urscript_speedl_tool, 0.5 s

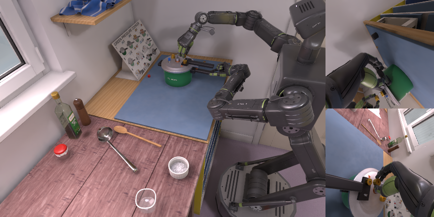R 82 656 1205, -20 96 18, -70 -1 -71, 17, tips 14 29 124, 24 61 126, 6 62 125, -10 42 56, -22 41 51. L 248 762 1142, -89 30 34, -42 -27 -87, 24, tips 15 -27 124, 24 -64 126, 6 -67 125, -10 -43 56, -22 -42 51. Base. Camera 877, -5 67 74, 100 7 0

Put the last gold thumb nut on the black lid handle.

speedl(in_tool([0.000, -0.074, 0.034, -0.11, -0.01, -0.33]), a=5) # right
rq_move(249) # right
set_thumb([0.000, 0.000, 0.000]) # right
set_index([0.000, 0.000, 0.000]) # right
set_middle([0.000, 0.000, 0.000]) # right
set_ring([0.000, 0.000, 0.000]) # right
set_little([0.000, 0.000, 0.000]) # right
speedl(in_tool([0.000, 0.001, 0.001, 0.00, 0.00, 0.00]), a=5) # left
rq_move(234) # left
set_thumb([0.000, 0.000, 0.000]) # left
set_index([0.000, 0.000, 0.000]) # left
set_middle([0.000, 0.000, 0.000]) # left
set_ring([0.000, 0.000, 0.000]) # left
set_little([0.000, 0.000, 0.000]) # left
set_base([0.000, 0.000, 0.000])
